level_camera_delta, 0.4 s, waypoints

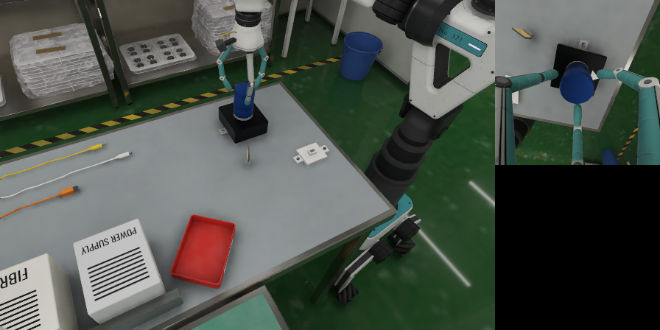R 21 593 743, 0 100 0, -20 0 98, 74, tips 0 -44 199, 37 22 199, -37 22 199. Base. Camera 729, 4 78 63, 100 -5 0

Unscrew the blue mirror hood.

R501505499500500501501t500500500i500500500m500500500 B500500500
